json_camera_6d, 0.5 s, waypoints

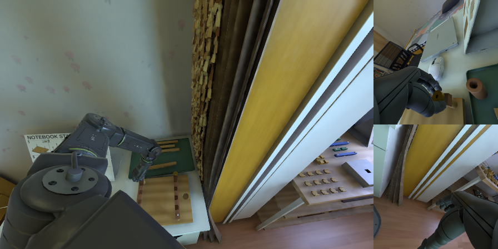R 312 679 540, -3 77 63, 31 -60 74, 81, tips 13 -10 103, 18 89 104, 3 90 105, -11 90 102, -24 88 86. L -244 278 793, 0 71 70, 74 -47 47, 18, tips 13 -24 104, 20 -54 105, 5 -55 105, -9 -36 47, -18 -35 43. Base. Head 35 45. Camera 1596, 0 -71 -70
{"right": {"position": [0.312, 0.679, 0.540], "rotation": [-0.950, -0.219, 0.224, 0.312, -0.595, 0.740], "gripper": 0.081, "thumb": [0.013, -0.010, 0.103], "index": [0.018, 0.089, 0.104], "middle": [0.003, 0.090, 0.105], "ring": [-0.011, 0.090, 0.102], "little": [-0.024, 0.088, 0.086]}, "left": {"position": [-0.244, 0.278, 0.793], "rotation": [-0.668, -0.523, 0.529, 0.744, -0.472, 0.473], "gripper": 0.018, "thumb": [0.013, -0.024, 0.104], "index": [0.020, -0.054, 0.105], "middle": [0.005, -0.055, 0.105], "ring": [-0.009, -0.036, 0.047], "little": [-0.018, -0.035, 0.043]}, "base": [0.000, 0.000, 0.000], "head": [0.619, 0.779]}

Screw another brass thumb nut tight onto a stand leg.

{"right": {"position": [0.311, 0.679, 0.540], "rotation": [-0.947, -0.226, 0.227, 0.319, -0.597, 0.736], "gripper": 0.081, "thumb": [0.013, -0.010, 0.103], "index": [0.018, 0.089, 0.104], "middle": [0.003, 0.090, 0.105], "ring": [-0.011, 0.090, 0.102], "little": [-0.024, 0.088, 0.086]}, "left": {"position": [-0.244, 0.279, 0.793], "rotation": [-1.000, 0.010, -0.012, -0.016, -0.703, 0.711], "gripper": 0.029, "thumb": [0.013, -0.016, 0.105], "index": [0.020, -0.061, 0.105], "middle": [0.005, -0.061, 0.105], "ring": [-0.009, -0.035, 0.048], "little": [-0.018, -0.034, 0.043]}, "base": [0.000, 0.000, 0.001], "head": [0.617, 0.779]}
